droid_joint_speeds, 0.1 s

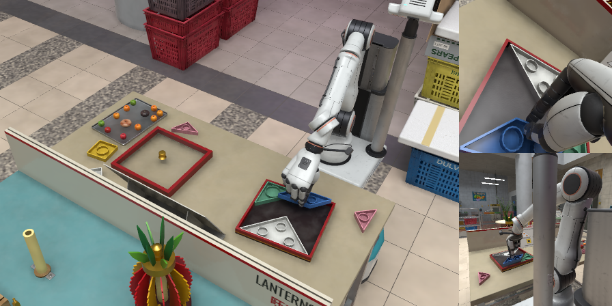R joints -9 -19 137 -21 32 13, 487 66 57, -3 1 -100, 100 -4 -3, 0, tips 21 56 176, 23 74 178, 9 64 89, -14 60 80, -31 59 72. Torso joints 342. Base. Camera 1664 502 1348, -63 -41 -66, -56 83 2

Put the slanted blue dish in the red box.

[0.00, 0.04, 0.03, 0.00, -0.08, 0.05, 1.00, 0.000, 0.000, 0.000, 0.000, 0.000, 0.000, 0.000, 0.000, 0.000, 0.000, 0.000, 0.000, 0.000, 0.000, 0.000, 0.000, 0.000, 0.000, 0.00]
